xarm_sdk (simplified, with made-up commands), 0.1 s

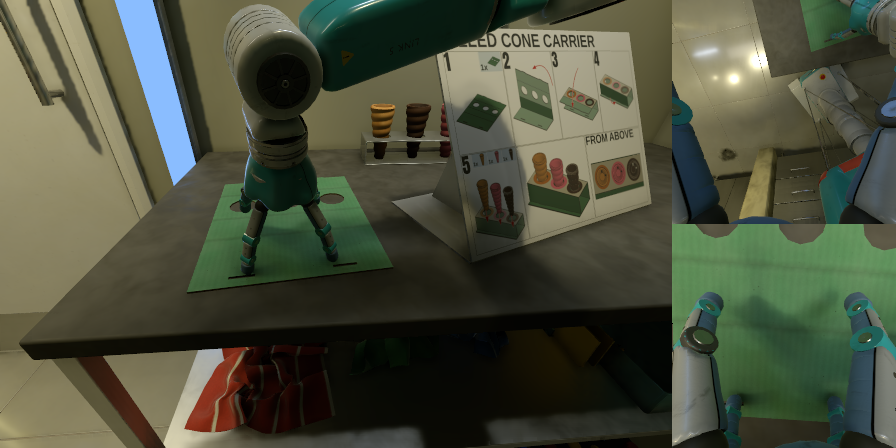R 479 -156 30, 31 -9 -95, -84 -49 -23, 126, tips 0 -73 123, 72 0 123, 0 76 122, -74 0 122. L 456 74 372, 1 1 -100, 12 -99 -1, 126, tips 0 105 99, 104 0 100, 0 -104 100, -104 0 100. Base. Head -30 32. Camera 153 -45 244, 73 -43 -52, -51 -86 0
right.set_servo_cartesian([478.8, -155.6, 29.6, -166.5, -12.9, -62.7])
right.set_gripper_position(850)
right.move_thumb(0.0, -72.6, 123.2)
right.move_index(72.4, 0.0, 123.3)
right.move_middle(0.0, 76.1, 121.6)
right.move_ring(-74.1, 0.0, 122.5)
left.set_servo_cartesian([455.6, 74.1, 372.1, -179.4, -0.9, 7.0])
left.set_gripper_position(850)
left.move_thumb(0.0, 104.5, 99.4)
left.move_index(104.0, 0.0, 100.3)
left.move_middle(0.0, -104.0, 100.3)
left.move_ring(-104.0, 0.0, 100.3)
base.move(0.0, 0.0, 0.0)
head.move(-30.5, 31.6)

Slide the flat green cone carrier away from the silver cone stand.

right.set_servo_cartesian([470.3, -155.9, 29.2, -166.3, -14.1, -62.0])
right.move_thumb(0.0, -72.5, 123.2)
right.move_middle(0.0, 75.0, 122.0)
right.move_ring(-72.3, 0.0, 123.3)
left.set_servo_cartesian([462.7, 68.4, 335.6, -179.0, -1.8, 15.5])
left.move_thumb(0.0, 104.8, 99.0)
left.move_index(105.6, 0.0, 98.8)
left.move_middle(0.0, -105.6, 98.8)
left.move_ring(-105.6, 0.0, 98.8)
base.move(0.1, 0.0, 0.0)
head.move(-30.4, 31.5)
